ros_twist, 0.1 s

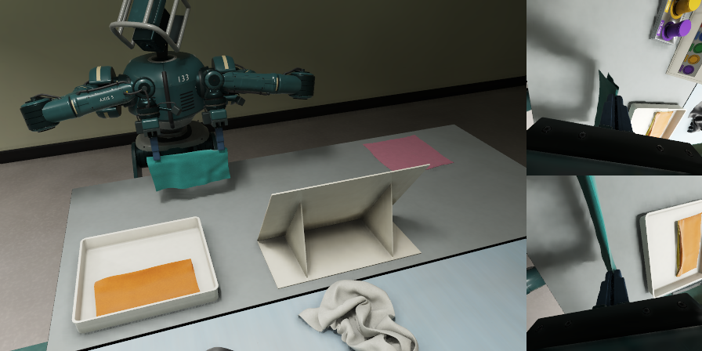R 371 -56 186, 25 2 -97, 97 6 25, 2. L 362 145 187, 26 1 -97, 97 5 26, 2. Base. Camera 1548 30 807, -83 18 -53, 22 97 -2

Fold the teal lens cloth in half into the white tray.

right_twist: {linear: {x: 0.000, y: 0.000, z: 0.000}, angular: {x: 0.00, y: 0.00, z: 0.00}}
right_gripper: {position: 0.000}
left_twist: {linear: {x: 0.000, y: 0.000, z: 0.000}, angular: {x: 0.00, y: 0.00, z: 0.00}}
left_gripper: {position: 0.000}
cmd_vel: {linear: {x: 0.021, y: -0.122}, angular: {z: -0.02}}
